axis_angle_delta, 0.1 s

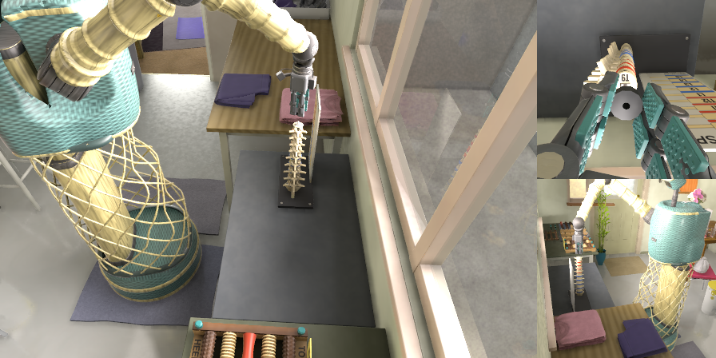R 768 -221 452, 0 0 -100, 53 85 0, 27. Base. Camera 462 -1223 1171, 13 68 -72, 98 -19 0

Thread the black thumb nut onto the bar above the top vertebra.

position: 0.1 -0.1 -2.0; rotation: 0.36 -0.89 -0.28 0.1; gripper: 2.5
base: 0.0 0.0 0.0
